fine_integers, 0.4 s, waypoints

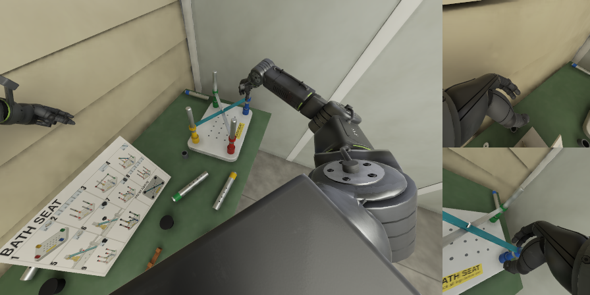R 614 -449 246, 2 -6 -100, 99 -16 3, 37, tips 13 14 105, 20 64 106, 5 64 105, -9 34 55, -18 33 50. L 675 232 356, -3 -59 -81, -91 -31 26, 40, tips 13 -13 104, 20 -66 105, 5 -65 105, -8 -34 55, -18 -33 51. Base. Camera 118 -36 711, 49 -28 -82, -49 -87 0
61415,-44874,24598,23528,19899,-324,3669,1298,1450,10475,1999,6388,10563,550,6370,10485,-850,3360,5534,-1764,3312,4969,67464,23233,35644,21406,-14111,4205,3971,1280,-1321,10438,1982,-6588,10511,541,-6515,10482,-810,-3392,5521,-1802,-3271,5058,0,0,0

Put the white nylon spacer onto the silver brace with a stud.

61391,-44808,24643,23525,19891,-327,3675,1276,1441,10466,1992,6340,10481,553,6413,10488,-856,3394,5455,-1738,3313,4985,50933,32350,32984,23011,-10162,142,3985,1298,-1315,10435,1980,-6589,10508,539,-6525,10486,-812,-3394,5505,-1786,-3273,5067,8,2,-5
